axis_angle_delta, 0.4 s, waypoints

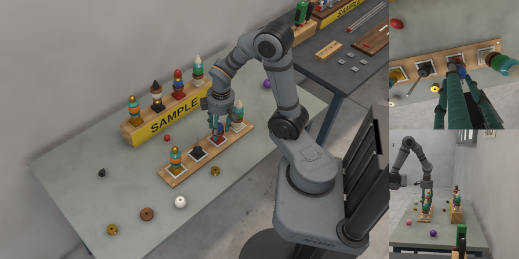R 393 -210 940, 1 0 -100, -7 -100 0, 58. Base. Camera 276 707 2027, 14 -63 -76, -98 -22 0

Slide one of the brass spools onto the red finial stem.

position: 0.0 0.2 3.0; rotation: -0.46 -0.31 -0.84 4.8
